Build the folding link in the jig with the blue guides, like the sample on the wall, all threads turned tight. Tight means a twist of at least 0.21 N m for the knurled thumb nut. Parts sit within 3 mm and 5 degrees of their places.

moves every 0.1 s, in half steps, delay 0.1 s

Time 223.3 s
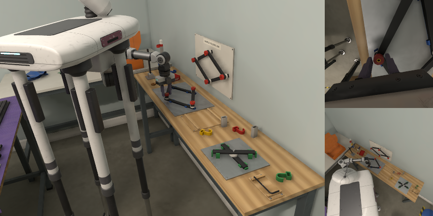C528 R491670617500600500587500549032e408605655

hold
hold
R500500500500508500500
R500500500500548500500
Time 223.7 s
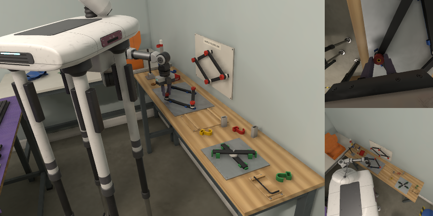C528 R491670617500600500588500547029e408605655

R500500500501590498500
R500500500501610498500
R500500500503614499500
R500500500501616498500
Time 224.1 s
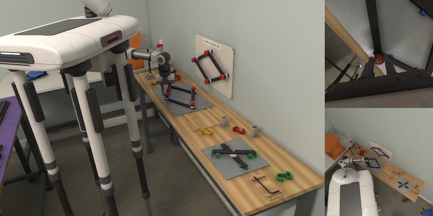C528 R491670617500600500597500475029e409605655

R500500500501616498500e496510500
R500500500501614498500
R500500500501614498500
R500502500501616498500
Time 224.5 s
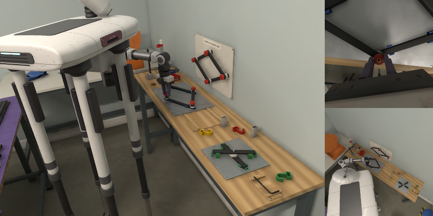C528 R491670617500600500546500411028e408607655

R500502500501616498500
R500502500500614500500
R500502500502614501500
R500502500503616499500e500506500
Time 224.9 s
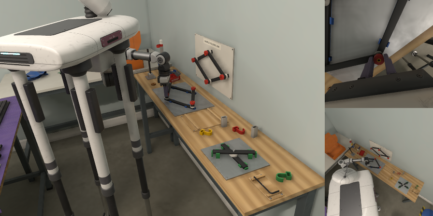C528 R491670617500600500464500407028e408607655

R500502500501616498500
R500502500501614498500
R500502500501614498500
R500502500503616499500
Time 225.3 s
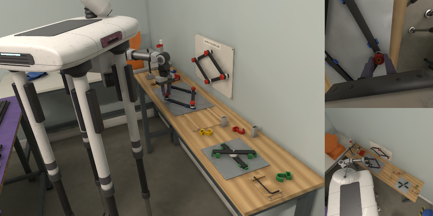C528 R491670617500600499406500465028e408608655

R500502500503616499500
R500502500501614498500
R500502500501614498500
R500502500501616498500
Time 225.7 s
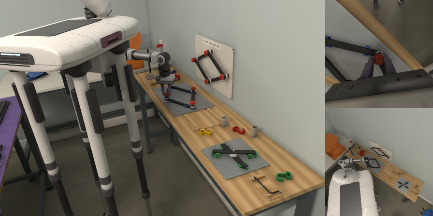C528 R491670617500600500412500547028e408608655

R500502500501616498500
R500502500501614498500
R500502500500614500500e502512501
R500502500500616500500
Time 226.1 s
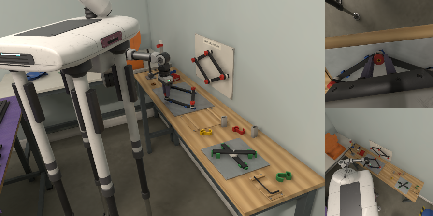C528 R491670617500600500477500597028e408609655

R500502500501608498500
R500502500501568498500
R500502500500526500500
hold
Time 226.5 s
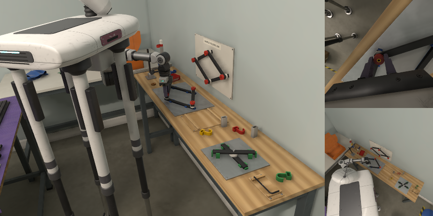C528 R491670617500600500528500596028e408609655

hold
R500502500500496500510
R500502500500486500508
R500502500500448500500
